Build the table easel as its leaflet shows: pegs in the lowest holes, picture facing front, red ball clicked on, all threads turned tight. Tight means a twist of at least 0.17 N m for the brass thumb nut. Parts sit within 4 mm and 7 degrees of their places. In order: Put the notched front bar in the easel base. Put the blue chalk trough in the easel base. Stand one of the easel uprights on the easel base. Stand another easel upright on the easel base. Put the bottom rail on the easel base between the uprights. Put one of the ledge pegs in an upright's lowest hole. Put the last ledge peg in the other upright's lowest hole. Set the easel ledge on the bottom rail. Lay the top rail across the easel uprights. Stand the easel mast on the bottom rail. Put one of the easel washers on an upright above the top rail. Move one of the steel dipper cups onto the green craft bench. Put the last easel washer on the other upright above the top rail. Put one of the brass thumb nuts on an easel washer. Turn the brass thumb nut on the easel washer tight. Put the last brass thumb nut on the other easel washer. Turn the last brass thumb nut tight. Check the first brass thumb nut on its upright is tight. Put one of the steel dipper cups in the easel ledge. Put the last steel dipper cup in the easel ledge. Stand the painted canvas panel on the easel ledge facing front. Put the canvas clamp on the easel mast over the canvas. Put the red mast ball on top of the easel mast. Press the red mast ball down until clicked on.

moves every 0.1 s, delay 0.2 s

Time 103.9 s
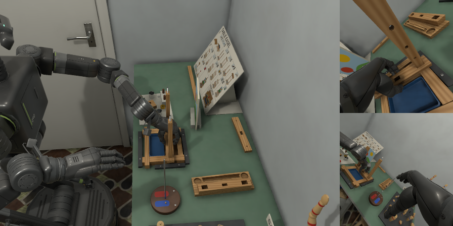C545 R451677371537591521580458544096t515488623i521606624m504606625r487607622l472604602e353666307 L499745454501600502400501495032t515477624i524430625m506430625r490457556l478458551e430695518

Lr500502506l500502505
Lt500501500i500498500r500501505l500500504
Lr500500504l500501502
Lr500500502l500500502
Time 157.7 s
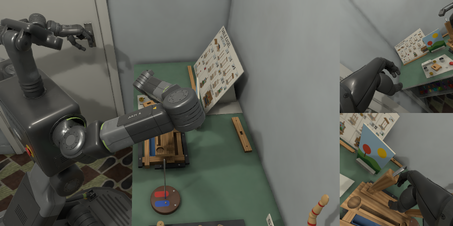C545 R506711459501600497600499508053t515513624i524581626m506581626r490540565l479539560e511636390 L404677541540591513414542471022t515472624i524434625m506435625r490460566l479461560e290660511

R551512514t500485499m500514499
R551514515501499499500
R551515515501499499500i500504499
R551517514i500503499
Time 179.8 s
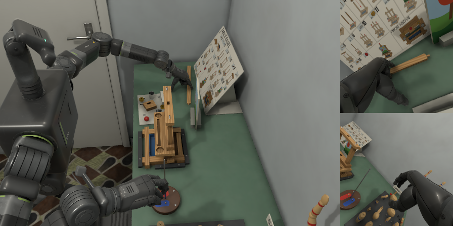C545 R488677350537591520579458544046t515516624i524577625m506577625r490540566l479539559e398681286 L516751552500600500401500483071t515512623i515395624m506457574r490460566l479461560e417683554

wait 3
L499500500
hold
hold
L500499500
hold
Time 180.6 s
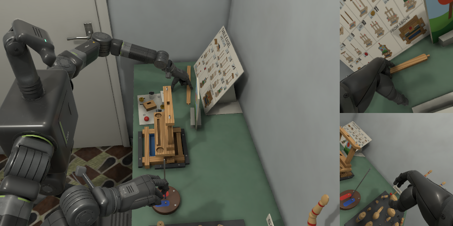C545 R488677350537591520579458544046t515516624i524577625m506577625r490540566l479539559e398681286 L516752552500600500401500483071t515512623i515395624m506457574r490460566l479461560e417683554

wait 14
L501491500
L503484497500501500500t500492502i500503501
L509483487500505500500t500490502i500508502
L514491474500510500500t500489501i500512501
L518498464500514500500t500490499i500510500
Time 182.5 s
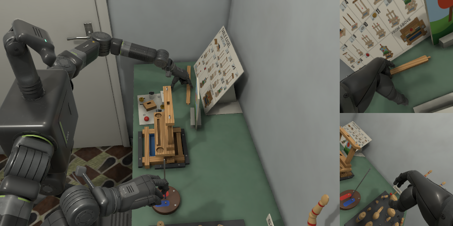C545 R488677350537591520579458544046t515516624i524577625m506577625r490540566l479539559e398681286 L516749552500600500401500484069t515510623i515396624m506457574r490460566l479461560e417682555

L518504463500515500500t500490493i500506498
L514511470500512500500t500488486i500508489
L508516482500507499500t501489484i501512482
L503513492t501491489i501510485
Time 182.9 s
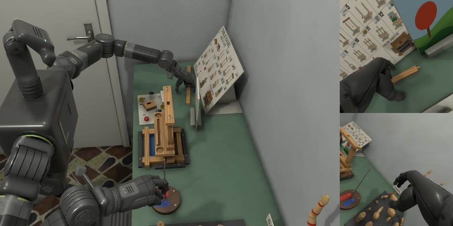C545 R488677350537591520579458544046t515516624i524577625m506577625r490540566l479539559e398681286 L522747540500600500400500500047t515495623i515410625m506457574r490460566l479461560e423684552

L500506498500501500500t501490495i501509493
L500500500t500499499i500499501
Lt500495498i500504498m500500497r500500498l500500498
Lt500497499i500504499m501500500r501500500l500500499
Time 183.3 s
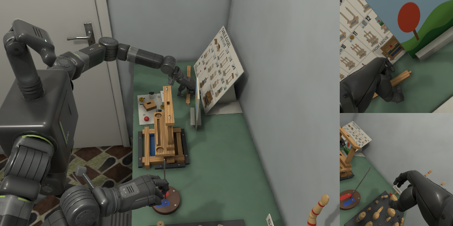C545 R488677350537591520579458544046t515516624i524577625m506577625r490540566l479539559e398681286 L525752535501600500400501506026t516481607i516424608m506457574r490460566l479461560e425687550

Li500502499m500500501l500500501
Lt500503500i500501500r500500501l500500501
Lt500501500i500503499m500500499r499500499l500500499
Lt500501500i500502500m500499500r499500500l501500500
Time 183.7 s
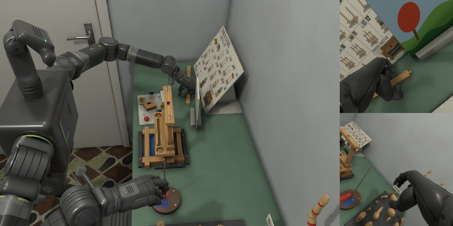C545 R488677350537591520579458544046t515516624i524577625m506577625r490540566l479539559e398681286 L525752535500600500400500506020t516477606i517428608m507457574r491460566l479461559e426687550

Lt500501500i500501500m500500501
L500502500t501499500m500500501r500500501l500500501
L501507500t500498500i500502500e502500499
L501511500t501495499i501505498m500500497r500500498l500499498e504502498
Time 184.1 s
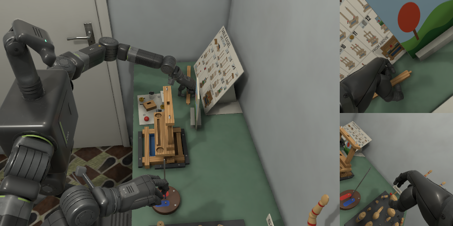C545 R488677350537591520579458544046t515516624i524577625m506577625r490540566l479539559e398681286 L525752535500600500400500506021t516479606i517430607m506456575r490460566l479461560e426687550

L501510500t500499500i500499500m500500499r501500500l501500500e503502498
L500508500m500500501
Lr500500501l500500501
Lm500500501
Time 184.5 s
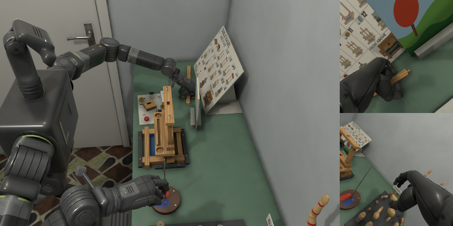C545 R488677350537591520579458544046t515516624i524577625m506577625r490540566l479539559e398681286 L525756535500600500400500506017t517476606i517431607m506456573r490460565l479461559e426687550

Lt500498501i500502501
Lt501496501i501504501
Lt501496500i501505500
Lt500496500i500505500
Li500505500
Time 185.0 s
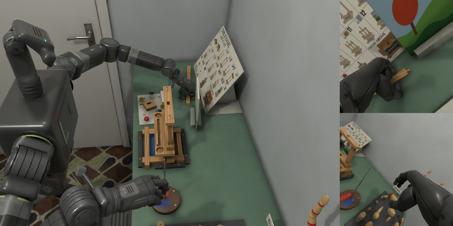C545 R488677350537591520579458544046t515516624i524577625m506577625r490540566l479539559e398681286 L525756535501600500400501506016t517475607i517432608m506456575r490460566l478461560e427687549

Lt500498500i500505500
Lt500498500i500505500
Lt500499500i500501500
Lt500498499i500502499m500500499r500500499l501500499
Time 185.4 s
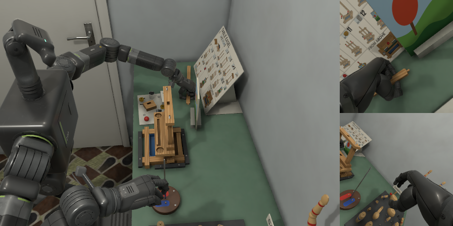C545 R488677350537591520579458544046t515516624i524577625m506577625r490540566l479539559e398681286 L525756535500600500400500506009t517471607i518438608m506456574r490460566l478461560e427687549

Lt501494497i501505497m500500497r500500497l501500497
L501499500t501492496i502508496
L501493500499500500500m500500497r500500497l501500497
L500484500498500500500t501491497i502510496m500500497r500500497
L500470501496500500500t500492496m500500497r500500497l500500498
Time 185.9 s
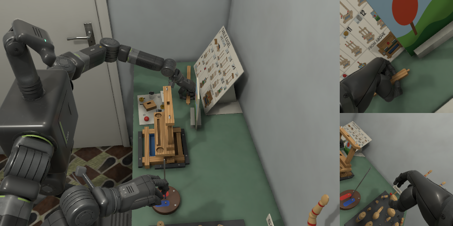C545 R488677350537591520579458544046t515516624i524577625m506577625r490540566l479539559e398681286 L525756535500600500400500506007t518470606i518439607m506456572r490460564l479461557e427687549

L499459501493500500500m500500497r500500497l500500498
L499451501491500500500
L500448501491500501500i501510495m500500497r500499497l500499498
L500448502491500501500
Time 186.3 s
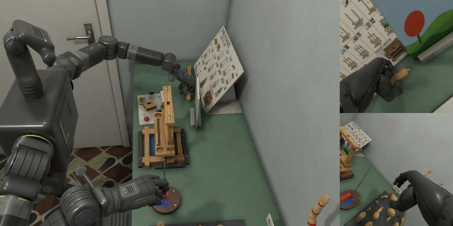C545 R488677350537591520579458544046t515516624i524577625m506577625r490540566l479539559e398681286 L525747535500600495400501506007t518469607i519439608m506456568r490460560l479461555e425684551

L500449502491500501500m500500497l500499498
L500449502490500501500r500499499
L500449502490500501500e502486501
L500449501490500501500m500499499r499499499l500499499e504487500
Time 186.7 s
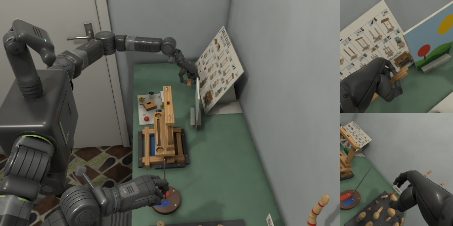C545 R488677350537591520579458544046t515516624i524577625m506577625r490540566l479539559e398681286 L525727535500598483400501506007t518469607i519439608m506456565r490459558l479460552e424679553

L500448502489500500500e505486500
L500449502488501501500
L499450502486501501500i501511494m500499499r500499499
L500452502484500501500
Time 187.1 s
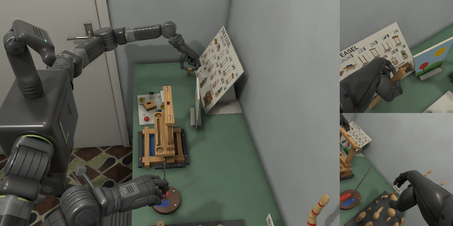C545 R488677350537591520579458544046t515516624i524577625m506577625r490540566l479539559e398681285 L525707535499595469400501506007t518469607i519439608m506455563r490458556l478459551e425674553

L500457502482500501500
L500465502480500501500
L500472502479500502500
L500477502479500502500
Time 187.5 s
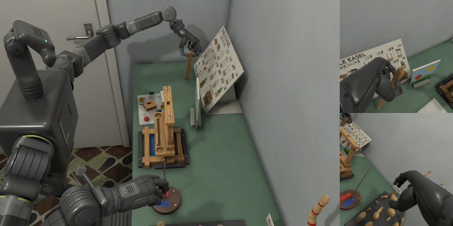C545 R488677350537591520579458544046t515516624i524577625m506577625r490540566l479539559e398681285 L525688536498586450400501506008t518469607i518439608m506455562r490457556l478458551e429671551

L500479501481501501500
L500487500487500501500
hold
L500499499499500500500
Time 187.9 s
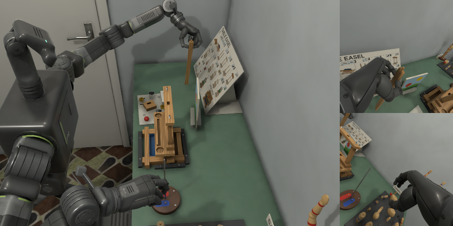C545 R488677350537591520579458544046t515516624i524577625m506577625r490540566l479539559e398681285 L525678536496569428400501506008t518469607i518439608m506455562r490457556l478458551e433670549

hold
hold
L499499500
hold
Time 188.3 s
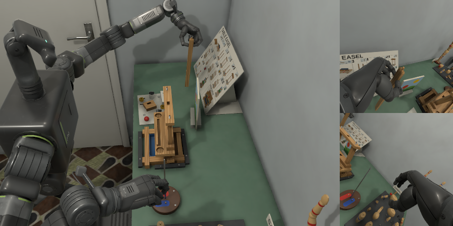C545 R488677350537591520579458544046t515516624i524577625m506577625r490540566l479539559e398681285 L525676535496565424400501506008t518469607i518439608m506455562r490457556l478458551e434670548

hold
L500499500
hold
L500495497500499500500
L500483491499495500500
L501470484499491499500
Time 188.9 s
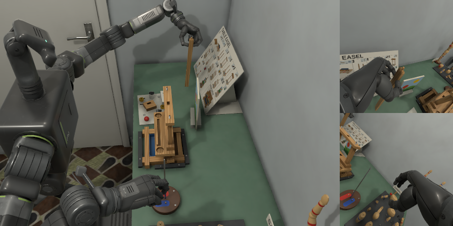C545 R488677350537591520579458544046t515516624i524577625m506577625r490540566l479539559e398681285 L525676535496565425400501506008t518469607i518439608m506455562r490457556l478458551e434670549

L501459479499488498500e482488509
L501454476498486498500e484486508
L500451474498485498500
L501451473498485498500
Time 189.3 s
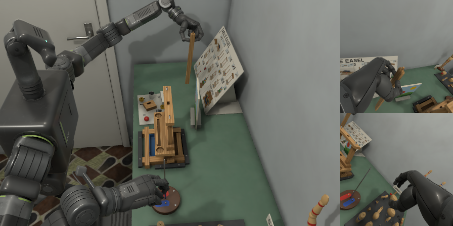C545 R488677350537591520579458544046t515516624i524577625m506577625r490540566l479539559e398681285 L525664529506564424400502494008t518469607i518439608m506455562r490457556l478458551e430668551

L502450473498485498500
L502450473497485498500
L502451473498485498500
L501452474498485498500
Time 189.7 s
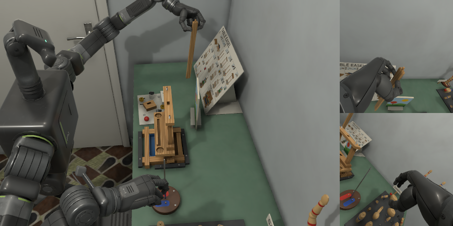C545 R488677350537591520579458544046t515516624i524577625m506577625r490540566l479539559e398681285 L527645519523562425404504474008t518469607i518439608m506455562r490457556l478458551e427663552

L501451473498485498500
L501453474498486498500
L502458477498487498500e512475488
L501470483498490499500
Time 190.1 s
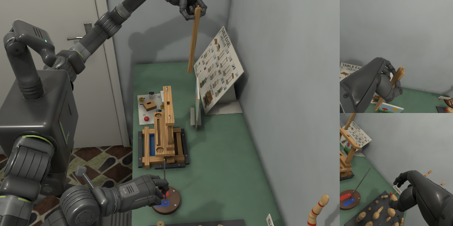C545 R488677350537591520579458544046t515516624i524577625m506577625r490540566l479539559e398681285 L528627509539559430411506455008t518469607i518439608m506455562r490457556l478458551e431655549

L500483491t499492497
hold
hold
hold
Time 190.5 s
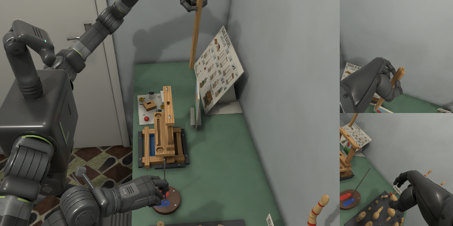C545 R488677349537591520579458544046t515516624i524577625m506577625r490540566l479539559e398681285 L528616503548558434417506445008t518469607i518439608m506455562r490457556l478458551e435647546

hold
B496496504
B489489513
B479479523
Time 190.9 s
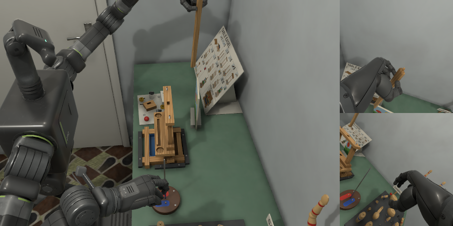C545 R488677350537591520579458544046t515516624i524577625m506577625r490540566l479539559e398681285 L528616503548557433416506445008t517469607i518439608m506455562r490457556l478458551e435647545

B471470533
B464463541
B460459546
B457455549
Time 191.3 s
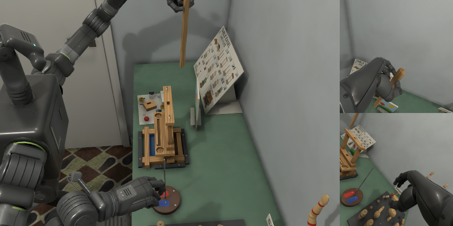C545 R485677347535591523576458550046t515516624i524577625m506577625r490540566l479539559e399682278 L513617504553557437421506439008t517469607i518439608m506455562r490457556l478458551e420647539

B456454550
B458455549
B462460544
B467465539
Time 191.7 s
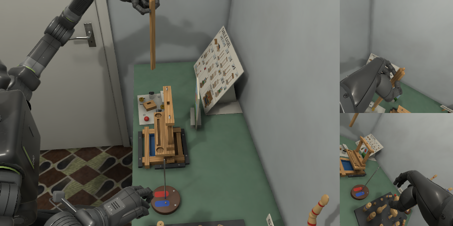C545 R478677340532591528567458561046t515516624i524577625m506577625r490540566l479539559e404681260 L482616499561557446431506428008t517469607i518439608m506455562r490457556l478458551e386647522

B473472531
B481481522
B490490511
hold
